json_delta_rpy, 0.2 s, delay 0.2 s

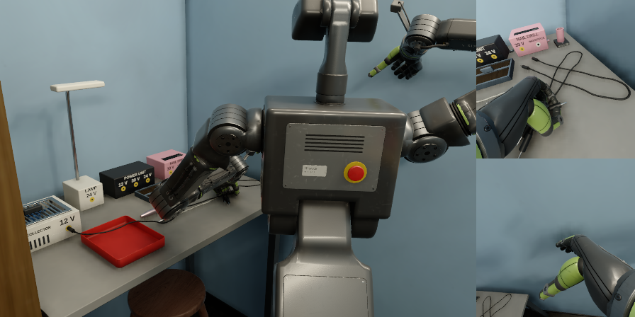R 324 -209 497, 60 44 -67, 64 -77 7, 96, tips 15 -12 123, 21 106 124, 4 106 125, -13 107 122, -28 104 102. L 527 236 -2, 36 -27 -89, -59 -81 0, 0, tips 18 -33 107, 19 -53 109, 7 -44 65, -10 -41 58, -22 -41 52. Base. Camera -836 171 624, 94 3 -33, 4 -100 2

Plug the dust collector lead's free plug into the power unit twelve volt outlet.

{"right": {"position": {"x": 0.4, "y": 0.2, "z": -0.1}}, "left": {"position": {"x": -0.3, "y": 0.6, "z": 8.7}, "rotation": {"roll": 0.6, "pitch": -0.1, "yaw": -0.6}, "thumb": {"thumb_x": -0.8, "thumb_y": 2.4, "thumb_z": 2.5}, "index": {"index_x": -0.5, "index_y": -1.5, "index_z": 2.1}, "middle": {"middle_x": 0.0, "middle_y": -1.0, "middle_z": -1.3}, "ring": {"ring_x": 0.6, "ring_y": -0.5, "ring_z": -1.2}, "little": {"little_x": -0.3, "little_y": -0.9, "little_z": -0.4}}}
